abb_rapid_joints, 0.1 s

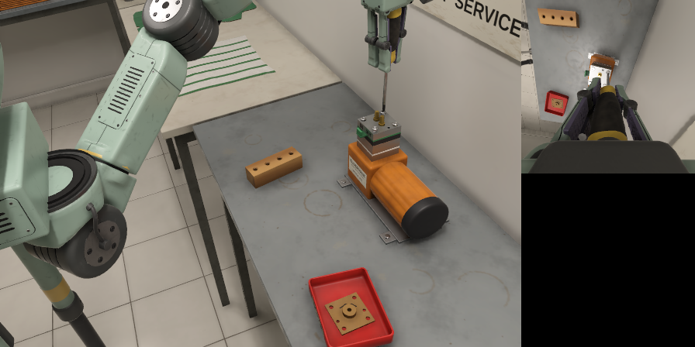R joints -42 124 89 56 -119 -109 -122, 799 90 276, 0 -1 -100, 97 22 0, 24. Torso joints 617. Base. Camera 375 -552 665, 19 74 -64, 93 -34 -11
MoveAbsJ [-41.7,123.9,88.6,55.7,-118.7,-109.0,-122.3], vmax, fine, tool0;
g_MoveTo 24.2;
Set_torso [617.2];
Set_base [0.0,0.0,0.0];

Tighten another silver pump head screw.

MoveAbsJ [-42.0,121.3,84.9,56.8,-115.0,-110.1,-122.8], vmax, fine, tool0;
g_MoveTo 0.0;
Set_torso [615.6];
